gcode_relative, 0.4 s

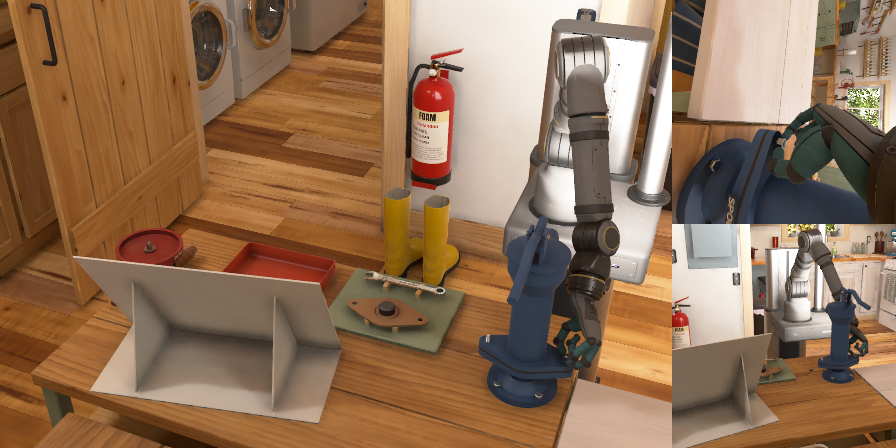R 512 90 78, 33 -45 -83, 77 63 -3, 7, tips 14 25 90, 15 52 92, 6 38 52. Base. Camera 1649 198 1035, -77 -36 -53, -41 91 -2

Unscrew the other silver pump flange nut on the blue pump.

G91 G1 X-4.1 Y0.0 Z-1.3 A10.1 B1.9 C-44.6 S11.2
M100 (thumb) 0.0 -1.5 -0.1
M100 (index) -1.2 3.5 0.0
M100 (middle) 0.0 -2.0 8.2
